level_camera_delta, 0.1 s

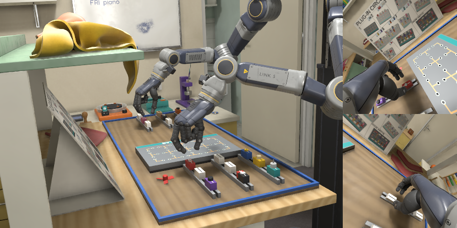R -119 339 1413, 0 100 0, -95 0 -32, 26, tips 15 26 125, 24 68 126, 6 67 125, -10 40 66, -22 39 59. L 30 339 958, 1 100 1, 95 -1 31, 26, tips 15 -26 125, 24 -68 125, 6 -68 125, -10 -40 66, -21 -39 59. Base. Camera 424, -2 24 97, 100 6 0

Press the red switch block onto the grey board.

R500500500500500500501t500500500i500500500m500500500r500500501l500500500 L500502500500500500499t500500500i500500500m501500500l500500500 B500500500
